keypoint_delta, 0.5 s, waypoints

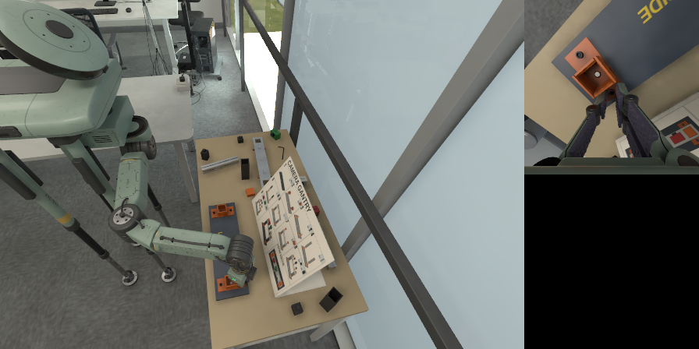R -35 900 284, 0 100 0, 45 0 89, 14. Base. Camera 939, 3 76 65, 100 -4 0

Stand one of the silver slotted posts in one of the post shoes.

R500458516496499498495500499 B500500500
